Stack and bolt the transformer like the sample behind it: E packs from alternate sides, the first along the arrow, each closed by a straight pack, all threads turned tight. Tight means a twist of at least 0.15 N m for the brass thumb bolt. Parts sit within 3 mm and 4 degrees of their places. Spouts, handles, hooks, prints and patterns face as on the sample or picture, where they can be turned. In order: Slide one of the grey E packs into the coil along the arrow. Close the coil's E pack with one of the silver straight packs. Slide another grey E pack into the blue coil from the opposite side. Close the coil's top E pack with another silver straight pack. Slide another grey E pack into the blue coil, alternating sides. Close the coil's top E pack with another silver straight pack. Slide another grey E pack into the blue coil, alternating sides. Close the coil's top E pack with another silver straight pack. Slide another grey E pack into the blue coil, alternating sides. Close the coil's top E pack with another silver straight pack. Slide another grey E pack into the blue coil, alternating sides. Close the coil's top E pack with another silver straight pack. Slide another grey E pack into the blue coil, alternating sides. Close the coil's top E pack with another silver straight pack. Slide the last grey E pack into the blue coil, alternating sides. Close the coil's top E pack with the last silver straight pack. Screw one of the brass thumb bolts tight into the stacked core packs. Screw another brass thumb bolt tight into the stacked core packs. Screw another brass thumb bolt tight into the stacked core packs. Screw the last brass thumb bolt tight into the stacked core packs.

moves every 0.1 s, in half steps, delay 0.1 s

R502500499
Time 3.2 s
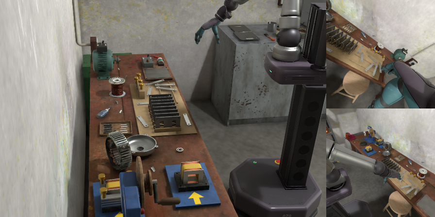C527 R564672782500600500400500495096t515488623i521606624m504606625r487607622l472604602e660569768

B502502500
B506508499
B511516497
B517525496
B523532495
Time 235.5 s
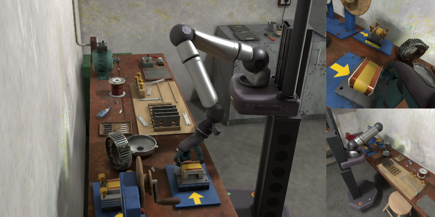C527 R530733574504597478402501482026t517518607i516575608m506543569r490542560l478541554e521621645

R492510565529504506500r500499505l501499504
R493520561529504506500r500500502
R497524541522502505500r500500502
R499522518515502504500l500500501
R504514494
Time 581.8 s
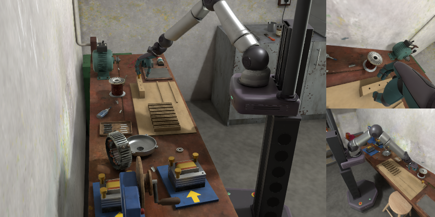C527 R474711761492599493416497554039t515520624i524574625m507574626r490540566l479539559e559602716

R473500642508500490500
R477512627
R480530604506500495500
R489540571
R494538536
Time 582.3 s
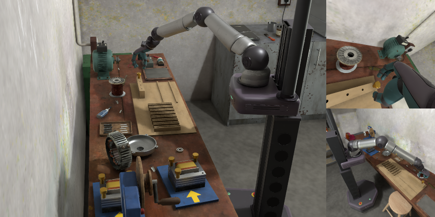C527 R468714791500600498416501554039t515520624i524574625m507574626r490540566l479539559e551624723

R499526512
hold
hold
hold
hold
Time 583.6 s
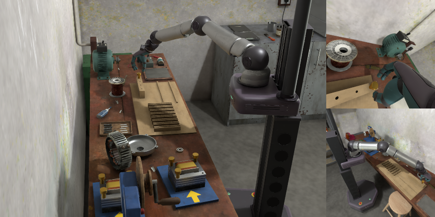C527 R467719795500600499416501554039t515520624i524574625m507574626r490540566l479539559e549633725

hold
R501508497
R499522498
R497532499
R497534499
R499524498
hold
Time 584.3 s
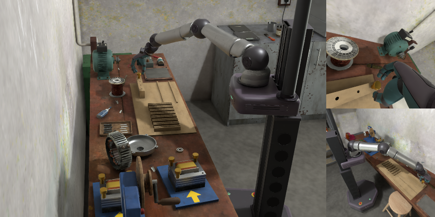C527 R467724795501600499416501554039t515520624i524574625m507574626r490540566l479539559e548637725

hold
Rt500501500i500498500m500498500
Rt500512500i500488500m500488500
Rt501505499i499498499m500497499r500500499
Rt500504500i499495500m500495500r500499500
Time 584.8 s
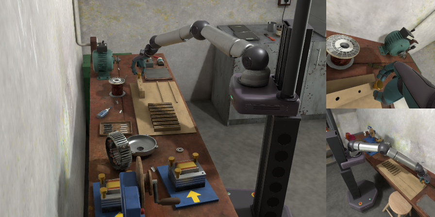C527 R467726795500600499416501554027t515526624i524567626m507567626r490540566l479539559e548639725

Rt500503500i500495500m500496500
Rt500502500i500496500
Rt500504500i500496500
Rt500502500i500499500r500501500
Rt500504499i500498499m500497498r500501498l500500498
Rt500503499m500498499r500500497
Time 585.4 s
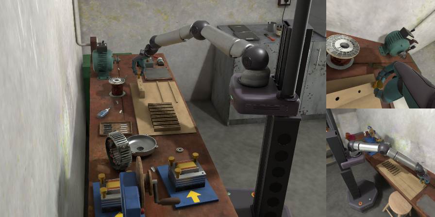C527 R467726795500600499416501554020t515528624i524563626m507564626r490540566l479539559e548639725

Rt500505499i499497499m500496499r500500497l501500497
Rr500500497
Rl500501498
Rt500506499i500497500r500501498l500501498
Rr500501498
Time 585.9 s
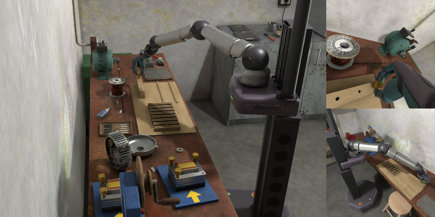C527 R467726795500600499416501554019t515529624i523562625m507562626r490540562l479540555e548639725

R504490498r500501498
R504480498l500500499
R502454499r500501498
R501424497
R503392492500494500500t501507498l500501499
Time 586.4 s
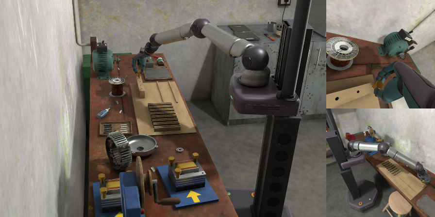C527 R467722795500600499416501554018t515529624i524562626m507563626r490542559l478540554e549636725

R508372483500482500500m499496498
R517380455499470498500i499497499
R528410417498462496500r500500499
R535446380497454493500
R540474363496446486500
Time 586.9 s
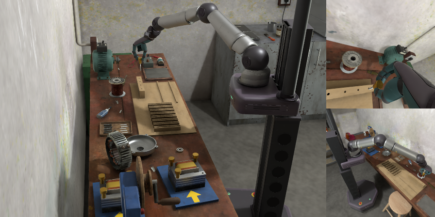C527 R470699786502600499407502538018t515529624i523562625m506562625r490542558l478541553e555617723

R541490358494440483500
R541498358490434478500
R541500358487432477500
R541500358486430475500
R543500359484430479500
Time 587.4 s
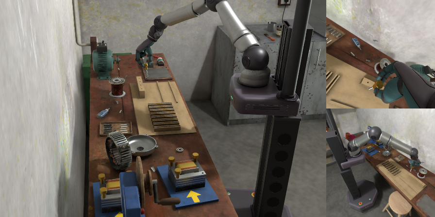C527 R479696755517599498402516490018t515529624i523562625m506562625r490542558l478541553e564602719

R541500358483432482500
R543500359481436487500
R543500359480440494500t499507498m500497499l500500499
R545500358481446502500
R547500357481454511500
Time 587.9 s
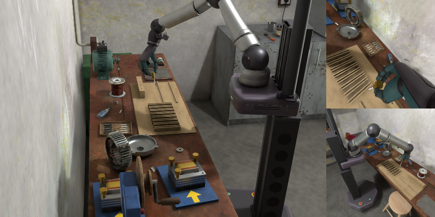C527 R489696724528596498421521442018t515529624i523562625m506562625r490542558l478541552e565597716

R549498357485460520500
R550498356489466529500
R552498355493472536500
R554498354497476541500
R556498353501480546500
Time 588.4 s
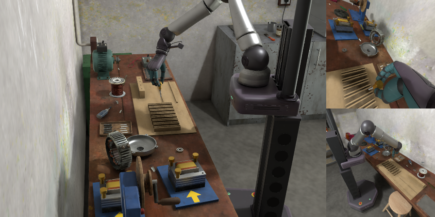C527 R499697692510599495439502421018t514529624i523562625m506563625r490542557l478541552e576591715

R555498351506480548500
R554500350511480548500
R554500350516478545500
R554500350520476539500
R553500348523472531500
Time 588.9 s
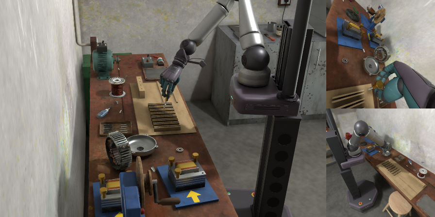C527 R510697659475597502454490412018t514529624i523562625m506563625r490542557l478541552e588589718

R552500349523464522500
R550500350524458513500
R545498354523452503500
R543498359522446494500
R540496363521440488500
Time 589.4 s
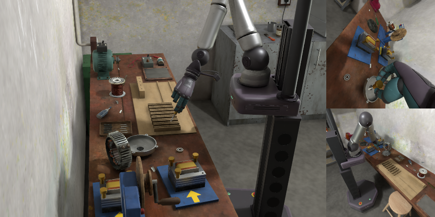C527 R520697626461592509484503401018t514529624i523562625m506563625r490542557l478541552e572581701

R543496364518434481500
R542496362515430475500
R542496357513424470500e423516390
R542496357511422466500e409538397
R543496355508422465500
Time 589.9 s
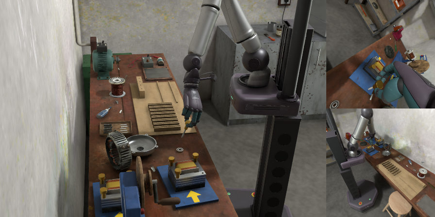C527 R530696594474596503538514409018t514529624i523562625m506563625r490542557l478541552e559576672

R542496357506426466500
R542498362504432470500
R538508377502442475500
R531528404501456482500
R522542437499470489500
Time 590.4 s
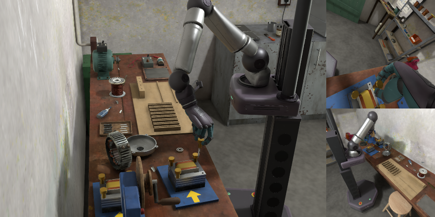C527 R540697564496600500581503441018t514529624i523562625m506563625r490542557l478541552e538592648

R513544470
R507532490t501507499i500496499
hold
hold
hold
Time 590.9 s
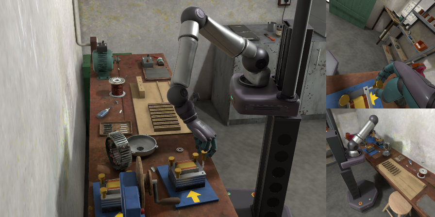C527 R542705558500600500586500450018t514529624i524562625m506563625r490542557l478541552e531602639

hold
hold
R502500504
R503500505
hold
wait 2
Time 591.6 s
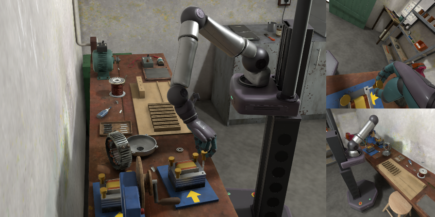C527 R542705558500600500586500449018t514529624i524562625m506563625r490542557l478541552e531602639

R502506504
R502512504
R500518504
R502516504
R501510502
hold
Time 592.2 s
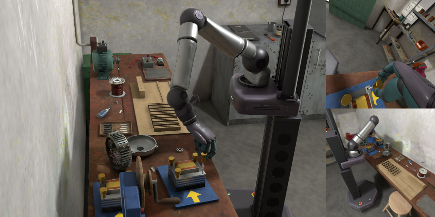C527 R542708558500600500586500449018t514529624i524562625m506563625r490542557l478541552e530604639

hold
hold
R502500504
R502504504
R503510501
R503512501t502507498
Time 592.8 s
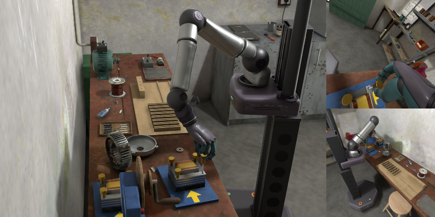C527 R541709559500600500586500449018t514529624i524562625m506563625r490542557l478541552e530605639

R503512501
R501510502
R503510501
R503510501
R503510501
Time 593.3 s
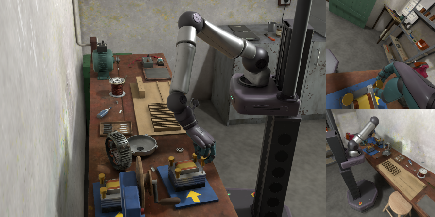C527 R542713558500600500586500449018t516529624i524562625m506562625r490542557l478541552e529606638

R501510502
R501510502
R503512501
R503512501
R503512501
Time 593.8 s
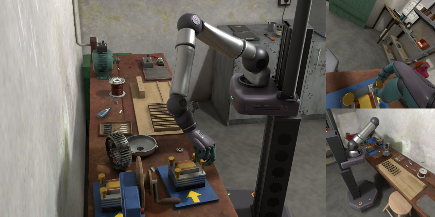C527 R542715558500600500586500449018t516529624i524562626m506562625r490542557l478541552e528608637

R503510501
R503510501
R501510502t500507498i499495498
R501512502
R501512502
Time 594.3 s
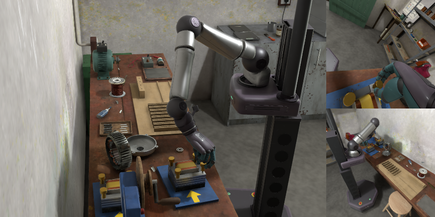C527 R542718558500600500586500449018t515529624i524561625m506562625r490542557l478541552e527610636

R503510501
R503508501
hold
R501500502
hold
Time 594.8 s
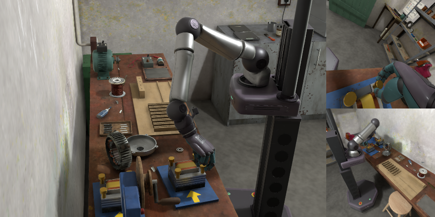C527 R542720558500600500586500449018t515529624i524561625m506562625r490542557l478541552e527612636

hold
R514496507t500504500i499498500m500499500
R527494510t500499500i500499500m500499500
R538494507t500498500i500502500m500502500
R544494500t501498499i501506500m500505500
R544496486t501497499i500510500m500509500r500500502l500500502
R540496477t500498499r500498503l501498503
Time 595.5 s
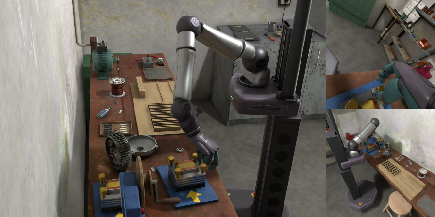C527 R546720559500600500586500449027t515522625i524563625m506564625r490542557l478541552e527610636

R527498468r500499506l501498503
R510498465t497501500l500499502
R490498465t495502500r500500504l500500502
R475500474t494500500
R467500491t495498500i500501500r500500502l500500502
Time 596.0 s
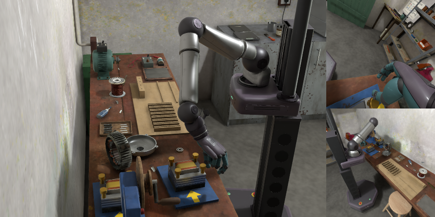C527 R551720552500600500586500449033t518523624i524571625m506571625r490541564l478539556e529611631

R465500505t496496501
R471500518t499495501l500500502
R477500526t501494501e497498512
R488500532
R500498533t504496501l501500501
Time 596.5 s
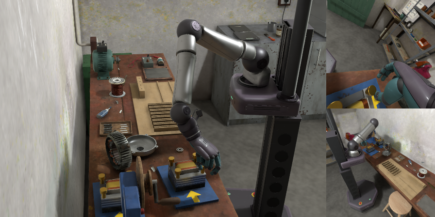C527 R544720553500600500586500449034t511522624i524572625m506571625r490541566l478539559e528612632

R513498529t504498500
R522498523t504500500
R530498513t503501500
R532498503t502502500
R533500491t501503500
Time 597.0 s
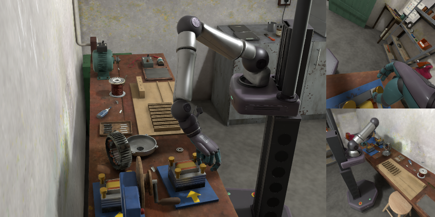C527 R546720558500600500586500449039t515517625i524572625m506571625r490541566l479539559e528610635

R529500482t500504500
R521500473t499505499
R506498466t498505499
R489498467t496504499
R475498474
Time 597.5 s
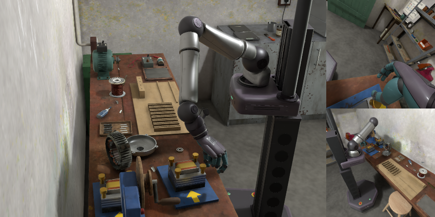C527 R552720554500600500586500449035t519522624i524572625m506571625r490541566l479539559e529610631

R467500491t496499500
R467500504t496496501
R472500520t498495501
R479500527t500493501
R488500532t502494501
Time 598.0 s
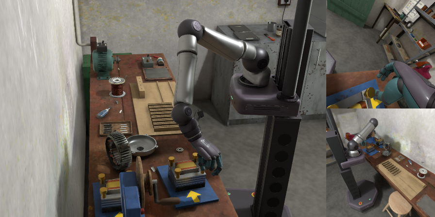C527 R545720551500600500586500449031t512525624i524572625m506571625r490541566l479539559e528612631

R502500532t503495501
R514500531t504497501
R522498525t504499500
R528498513t504501500
R531498501t503503500
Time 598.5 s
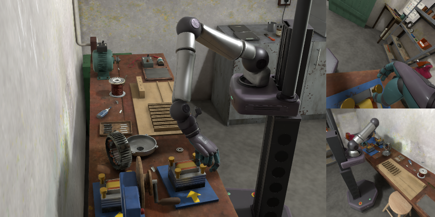C527 R545720558500600500586500449039t514517625i524572625m506571625r490541566l479539559e527611635

R533498491
R529498482t500504499
R521498473t499505499
R506500466t497505499
R489500467
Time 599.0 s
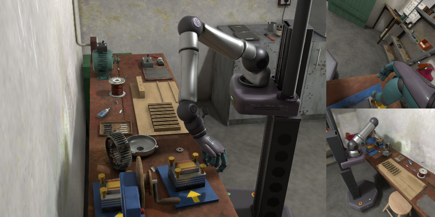C527 R551720556500600500586500449036t519520624i524572625m506571625r490541566l479539559e529610633

R476500476t495501500
R468500493t495499500
R468500506t496496501
R471500518t498494501
R477500526t500493501
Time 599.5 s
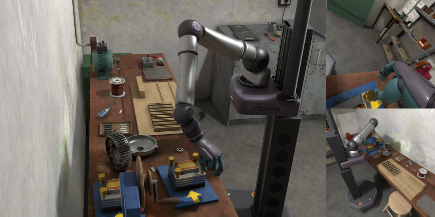C527 R547720551500600500586500449030t513527623i524572625m506571625r490541566l479539559e528613630

R488498532t502494501
R501498535t503495501
R514498531t505497501
R522500525t505499500
R530500513t504501500
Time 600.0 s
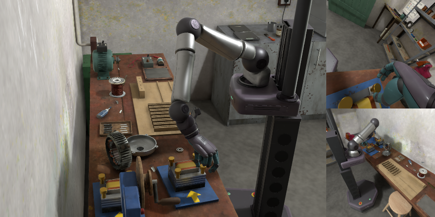C527 R544720557500600500586500449039t513518625i524572625m506571625r490541566l479539559e527611635

R531500501t502502499
R531498490t501503499
R529498482t500504499
R521498473t498505500
R509498467t497505500
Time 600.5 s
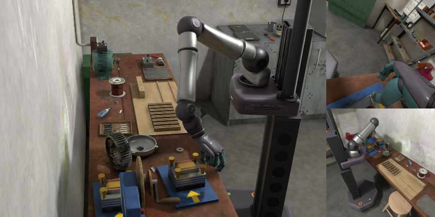C527 R550721557500600500586500449039t518518624i524572625m506571625r490541566l479539559e528610634

R489498467t496503500
R476500476t496500500
R467500491t496498500e498510492
R466500507
R471500518t498494501
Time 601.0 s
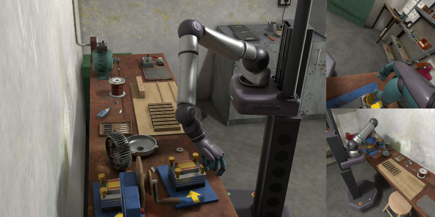C527 R548720551500600500586500449030t515526624i524572625m506571625r490541566l479539559e528612630

R477500526t500493501
R488500532t502493501
R500500533t503495501
R505498524t504497501
R506498513t504500500
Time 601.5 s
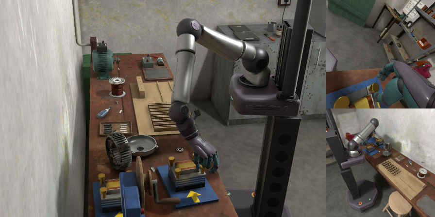C527 R543721555500600500586500449038t512518625i524572625m506571625r490541566l479539559e527612633

Rt503502500
Rt501504500
hold
R503498503t500504499
R510498508t499505499
R522498514
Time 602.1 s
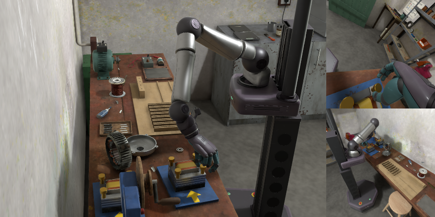C527 R544721557500600500586500449037t515519625i524572625m506571625r490541566l479539559e527611634

R530498513t500506499
R535498504t503507499
R536498492t503508499
R533498481t502509499
R523498469
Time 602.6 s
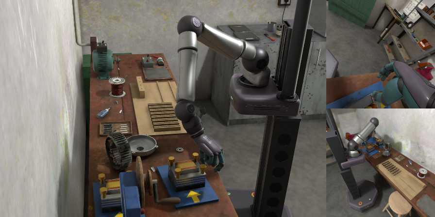C527 R550721558500600500586500449034t517522624i524572625m506571625r490541566l479539559e528610635

R508498465t499502500
R490498469t499497501
R476498476t499496501
R469498490
R467500504t499496500
